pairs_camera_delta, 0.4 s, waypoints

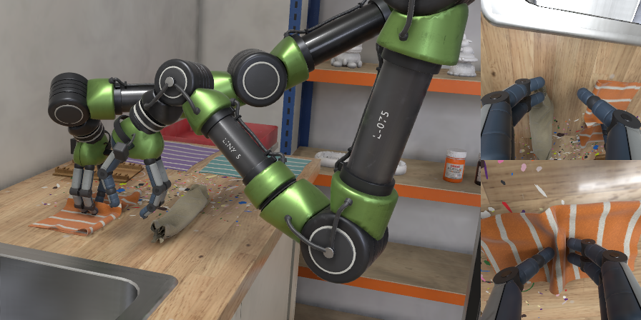R -298 90 1130, -5 96 26, -30 23 -93, 16, tips 0 -17 145, 12 17 146, -12 16 147. L -188 74 962, -15 94 29, -95 -22 22, 44, tips 0 31 146, 12 -30 147, -12 -30 146. Base. Camera 1330, 5 -96 -27

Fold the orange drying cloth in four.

R: position x=+0 y=+1 z=+0 rotation rx=-0.1 ry=+0.0 rz=+0.0 grip=-12 thumb thumb_x=+0 thumb_y=+6 thumb_z=+0 index index_x=+0 index_y=-6 index_z=+0 middle middle_x=+0 middle_y=-7 middle_z=+0 | L: position x=+0 y=+0 z=+0 grip=+1 thumb thumb_x=+0 thumb_y=+0 thumb_z=+0 index index_x=+0 index_y=+0 index_z=+0 middle middle_x=+0 middle_y=+0 middle_z=+0
